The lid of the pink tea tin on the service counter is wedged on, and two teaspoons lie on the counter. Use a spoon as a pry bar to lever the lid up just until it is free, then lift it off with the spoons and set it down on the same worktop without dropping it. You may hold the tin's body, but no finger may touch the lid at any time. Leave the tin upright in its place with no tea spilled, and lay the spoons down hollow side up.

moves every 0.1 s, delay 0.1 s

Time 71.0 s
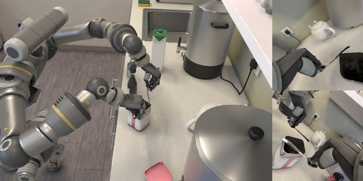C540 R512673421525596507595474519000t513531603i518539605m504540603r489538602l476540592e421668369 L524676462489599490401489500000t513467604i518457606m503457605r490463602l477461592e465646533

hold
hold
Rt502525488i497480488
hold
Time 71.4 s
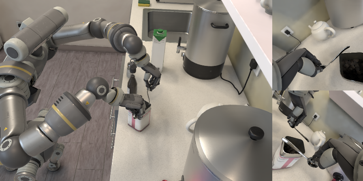C540 R512673421525596507595474519000t513531603i518539605m504540603r489538602l476540592e421668369 L524676462489599490401489500000t513467604i518457606m503457605r490463602l477461592e465646533

hold
hold
R500500499
R502500492499502501500 L503500503500502500500
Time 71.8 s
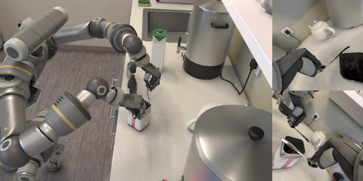C540 R512673421526596507595474519000t513531603i518539604m504540603r489538602l476540592e421668369 L524676462489599490401489500000t513467604i518457606m503457605r490463602l477461592e465646533

R504500483497504503500 L506501506500504500500
R507500473495506505500 L509502509500506500500
R509500465494507506500 L511503511500508500500
R511500458493508507500 L513503513499510500500
